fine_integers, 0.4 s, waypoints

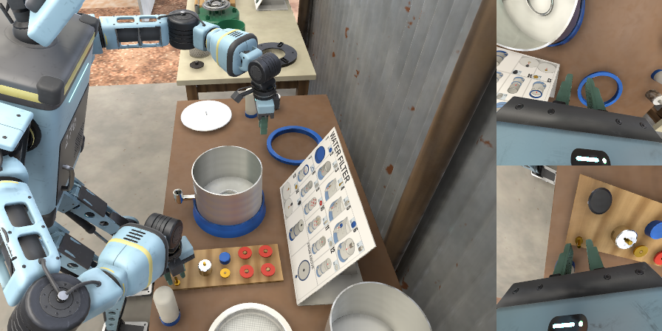R 342 -276 49, -1 1 -100, 86 50 0, 26. L 607 130 222, 0 1 -100, -5 100 1, 26. Base. Camera 517 -806 962, 3 72 -69, 100 -5 -1
34161,-27642,4886,-15561,-27122,-104,2583,60717,13035,22223,840,-31377,-143,2553,0,0,0

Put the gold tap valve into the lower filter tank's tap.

34159,-27629,4503,-15586,-27159,-148,2583,60723,13048,22220,841,-31376,-141,2553,-1,-1,0
